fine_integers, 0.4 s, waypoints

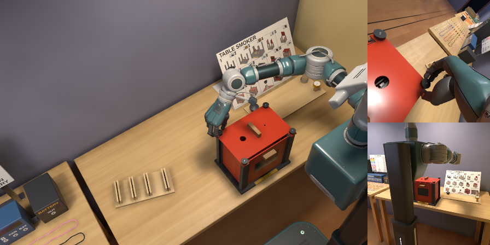R 475 179 250, 0 1 -100, -27 96 1, 26, tips 15 26 125, 23 67 125, 6 67 125, -10 41 66, -22 39 60. Base. Camera -213 666 1477, 53 -26 -81, -54 -84 -9
47454,17889,25048,4272,-31115,-121,2626,1530,2604,12451,2337,6726,12533,619,6732,12530,-993,4059,6616,-2169,3902,5986,0,0,0

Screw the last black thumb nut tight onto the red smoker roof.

47345,17974,25009,4270,-31110,-117,2666,1517,2575,12389,2333,6769,12472,591,6708,12533,-996,4056,6537,-2150,3904,5997,-5,15,4
